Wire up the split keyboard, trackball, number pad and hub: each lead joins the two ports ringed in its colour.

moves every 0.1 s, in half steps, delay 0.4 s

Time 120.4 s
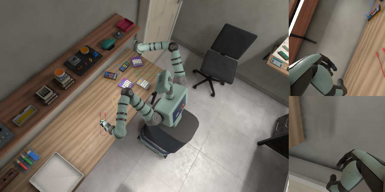C561 R520829578538558572417488554014t515521590i514558592m505537563e593780523 L458819350455589501563533429014t514479590i514442591m505464562e500779400

hold
R498500475496498500500
R495504451491496501500
R490508428484494501500
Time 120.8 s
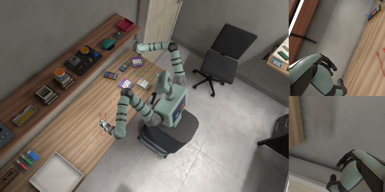C561 R520829577538558572417488554014t515521590i514558592m505537563e593780523 L458819350455589501563533429014t514479590i514442591m505464562e500778400

R488510409479490501500
R487510400475488502500
R487510400472488501500
R487510400472488501500
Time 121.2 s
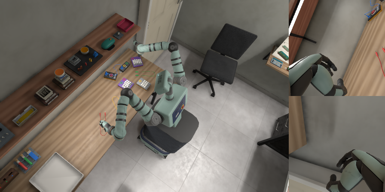C561 R519830572537560571416489553014t515521590i514558592m505537563e593779522 L458819350455589501563533429014t514479590i514442591m505464562e500778400

R485508401471488502500
R484508399469488500500
R487508400468488501500
R487508400468486501500
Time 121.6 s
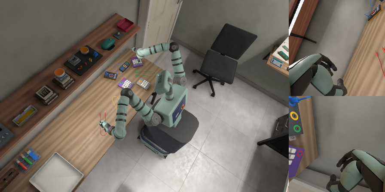C561 R516833551531572562412498547014t515521590i514558592m505537563e594776520 L458819350455589501563533429014t514479590i514442591m505464562e500778400

R485508401466486502500
R485508401466486502500
R485508401466484502500
R486510402466484502500
